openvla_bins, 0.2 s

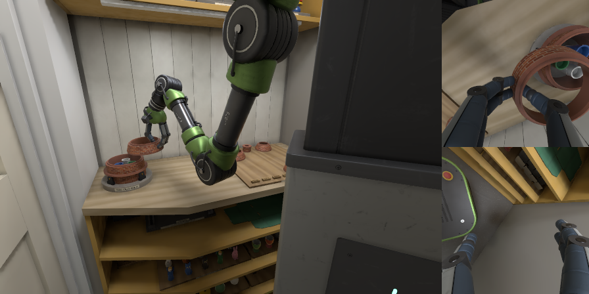R 476 294 697, 10 70 71, 38 -68 62, 126, tips 0 -75 146, 12 74 147, -12 74 147. L -254 -13 836, 1 95 32, -96 -8 27, 4, tips 0 12 145, 12 -9 147, -12 -9 146. Base. Camera 1239, 0 -95 -32

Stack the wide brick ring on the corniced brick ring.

128 128 128 128 128 128 255 128 128 128 128 128 128 128 128 128 94 129 126 128 121 125 0 128 128 128 128 128 128 128 128 128 128 128 128
